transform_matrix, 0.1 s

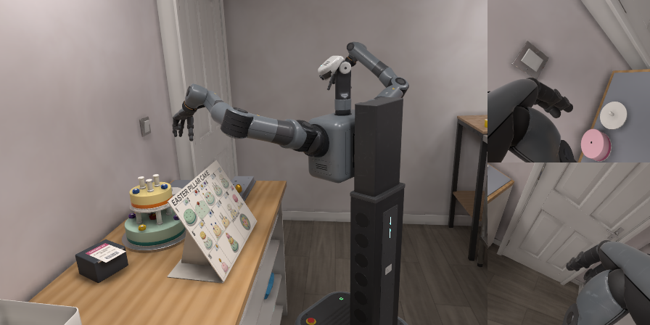R 461 -529 435, -1 0 -100, 90 43 -1, 71, tips 17 -13 122, 29 104 124, 6 43 75, -13 40 66. L 577 433 333, 6 14 -99, -100 -3 -7, 91, tips 17 9 123, 28 -97 126, 6 -101 124, -13 -40 67. Base. Camera -852 1237 671, 75 -59 -29, -64 -77 -8
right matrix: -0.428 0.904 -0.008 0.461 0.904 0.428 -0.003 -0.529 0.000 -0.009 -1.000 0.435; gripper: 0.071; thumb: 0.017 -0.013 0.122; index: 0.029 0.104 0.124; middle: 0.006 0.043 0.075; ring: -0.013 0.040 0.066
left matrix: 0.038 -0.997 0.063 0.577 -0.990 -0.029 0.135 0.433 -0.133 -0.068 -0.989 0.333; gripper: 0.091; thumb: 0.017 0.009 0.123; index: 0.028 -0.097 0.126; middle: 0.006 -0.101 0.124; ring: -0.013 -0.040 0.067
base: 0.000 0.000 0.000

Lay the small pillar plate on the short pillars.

right matrix: -0.427 0.904 -0.009 0.461 0.904 0.427 -0.002 -0.529 0.002 -0.009 -1.000 0.435; gripper: 0.070; thumb: 0.016 -0.013 0.122; index: 0.029 0.105 0.124
left matrix: 0.111 -0.992 0.054 0.609 -0.987 -0.104 0.121 0.433 -0.115 -0.067 -0.991 0.294; gripper: 0.072; thumb: 0.017 -0.002 0.124; index: 0.027 -0.089 0.125; middle: 0.006 -0.089 0.124
